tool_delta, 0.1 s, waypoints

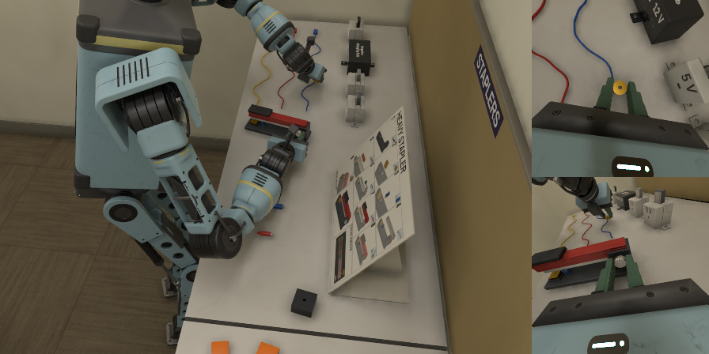R 97 1039 1188, 36 26 90, 93 0 -37, 20. L 179 1053 1509, 39 75 54, 81 0 -59, 24. Base. Camera 1087, 0 72 70, 100 0 0

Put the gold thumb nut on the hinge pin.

R502500507499499500480 L502500498500500500476 B500500500
